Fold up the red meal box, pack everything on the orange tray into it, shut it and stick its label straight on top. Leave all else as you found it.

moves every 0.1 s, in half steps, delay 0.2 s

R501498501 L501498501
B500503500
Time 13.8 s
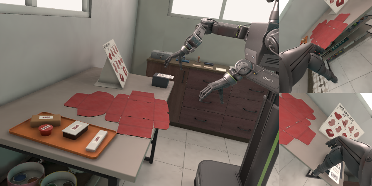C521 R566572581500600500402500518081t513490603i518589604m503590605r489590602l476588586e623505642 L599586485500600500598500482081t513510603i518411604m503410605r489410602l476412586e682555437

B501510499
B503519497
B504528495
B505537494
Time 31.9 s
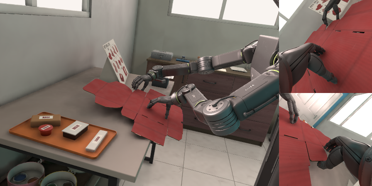C521 R513605547458582461446443438045t513511604i517569605m503567606r490568602l477569592e611560564 L539613495471595508581529449081t512512603i518411604m503410605r489410602l476412586e576570404

R514462483508474497500i500495500m500494500r500495500l500495500 Lt504495502
R512458481510472496500i500495500m500494500r500495500l500495500
R509458473514472494500i500494500m500494500r500495500l500495500 Lt505494502
R506462467518472490500i500494500m500494500r500495500l500495500
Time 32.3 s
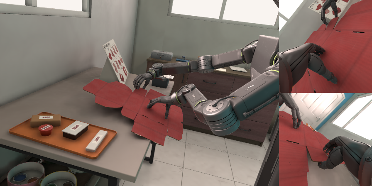C521 R515601544463583459452445432039t511511604i517563606m503560606r490562602l477562592e610558565 L539613495471595508581529449081t512511603i518411604m503410605r489410602l476412586e576570404

R503468459522474488500i500494500m500494500r500495500l500495500
R500476456525474488500i500494500m500494500r500495500l500495500
R497484456529480487500i500494500m500494500r500495500l500495500
R495492459532486486500i500494500m500494500r500495500l500495500
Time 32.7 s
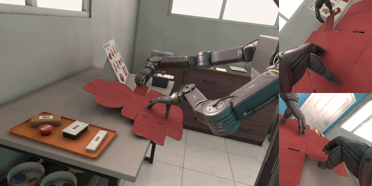C521 R517594539474589463462455420032t512509604i517556606m503553606r490556602l477556592e606552564 L539613495471595508581529449081t512511603i518411604m503410605r489410602l476412586e576570404

R495498468534490488500i500494499m500494499r500495500l500495500
R498502476532490489500i500494499m500495499r500495500l500495500 Lt504494502
R503506489530488498500i500494500r500495500l500495500
R508508497528484505500m500498500r500494500l500496500 Lt505493502
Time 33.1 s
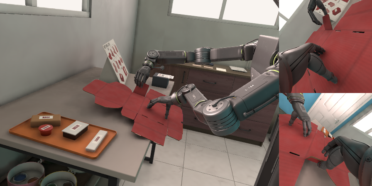C521 R517593533484596477467473409025t512509604i517548605m503545606r490549602l477550592e601546560 L539613495471595508581529449081t513511603i518411604m503410605r489410602l476412586e576570404

R509506503520486508500t501509500i500498499r500493500l500495500 Lm500500501
R509502503t502524496i499493496m501496498l500496500
R506500500t504538488i499486491m501492495
Rt505542479i499482488m501490493
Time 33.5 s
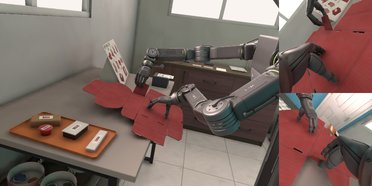C521 R517594532484599493475489404018t512512604i517543605m503542605r490542603l476544592e600543560 L539613495471595508581529449081t513511603i518411604m504410605r489410602l476412586e576570404

Rt504532482i499485490r502492496 Lt504493502
Rt505534480i498480489m501486493r502491495l501498500
Ri498479489 Lt504492502m499500500
Rt506535479r501493496
